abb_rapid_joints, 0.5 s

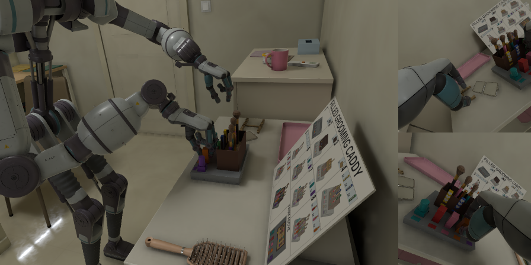R joints 28 19 -38 119 -11 -81 45, 605 -44 72, 18 -2 -98, 98 -5 18, 4, tips 21 41 152, 25 76 154, 9 55 79. L joints 39 68 -46 129 20 -53 57, 592 267 152, 22 -4 -97, -96 17 -22, 13, tips 21 -35 153, 23 -82 155, 9 -54 92. Torso joints 518. Base. Camera 864 -794 528, -31 84 -44, 95 31 -7
T_ROB_R: MoveAbsJ [28.1,19.5,-37.9,119.1,-11.1,-80.9,44.5], vmax, fine, tool0;
T_ROB_R: g_MoveTo 3.8;
T_ROB_R: Set_thumb [21.3,41.3,152.2];
T_ROB_R: Set_index [24.8,75.6,154.4];
T_ROB_R: Set_middle [9.1,55.4,79.1];
T_ROB_L: MoveAbsJ [39.1,67.7,-45.6,128.5,19.8,-52.7,57.2], vmax, fine, tool0;
T_ROB_L: g_MoveTo 13.0;
T_ROB_L: Set_thumb [21.3,-34.6,153.1];
T_ROB_L: Set_index [23.1,-82.0,155.0];
T_ROB_L: Set_middle [9.0,-54.0,92.3];
Set_torso [517.6];
Set_base [0.0,0.0,0.0];

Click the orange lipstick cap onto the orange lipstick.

T_ROB_R: MoveAbsJ [27.7,19.5,-38.0,118.2,-11.4,-79.7,44.9], vmax, fine, tool0;
T_ROB_R: g_MoveTo 0.0;
T_ROB_R: Set_thumb [23.2,63.3,145.2];
T_ROB_R: Set_index [27.4,52.6,146.4];
T_ROB_R: Set_middle [9.1,55.4,79.0];
T_ROB_L: MoveAbsJ [39.2,67.6,-45.7,128.4,20.0,-52.8,57.0], vmax, fine, tool0;
T_ROB_L: Set_thumb [20.8,-35.0,153.1];
T_ROB_L: Set_index [22.3,-82.2,155.0];
T_ROB_L: Set_middle [9.0,-54.0,92.1];
Set_base [0.1,0.2,0.0];
